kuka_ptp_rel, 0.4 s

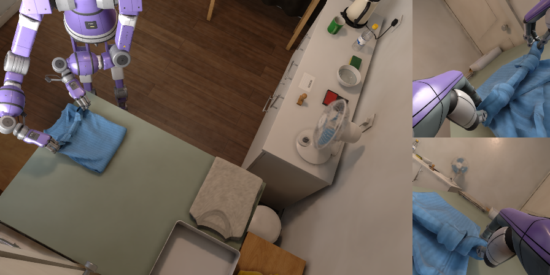R joints 49 30 -10 55 95 -69 -84, 566 -237 871, 23 40 -89, 46 76 46, 0, tips 15 48 120, 18 60 125, 4 57 124, -12 54 122. L joints 41 -9 -82 86 -41 -113 93, 367 -100 867, 39 20 -90, -80 -41 -44, 1, tips 15 -44 122, 17 -61 125, 3 -59 125, -13 -54 121. Torso joints 492. Base. Camera 1232 83 2426, -35 23 -91, 22 96 16

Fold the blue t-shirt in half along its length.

R: PTP_REL {A1 -1.20, A2 -0.35, A3 2.31, A4 -4.18, A5 2.81, A6 -1.55, A7 -6.32}
L: PTP_REL {A1 -1.49, A2 -2.25, A3 -1.80, A4 -5.55, A5 -1.73, A6 1.60, A7 3.02}
L: GRIP(0.0)
